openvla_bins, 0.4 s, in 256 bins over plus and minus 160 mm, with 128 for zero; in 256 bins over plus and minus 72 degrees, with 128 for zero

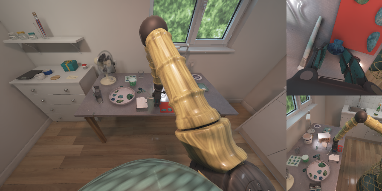R 136 78 993, 0 74 67, 1 67 -74, 48. Base. Head -24 42. Camera 1488, 0 -74 -67

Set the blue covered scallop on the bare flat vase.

128 122 123 128 128 127 92 128 128 128 128 128
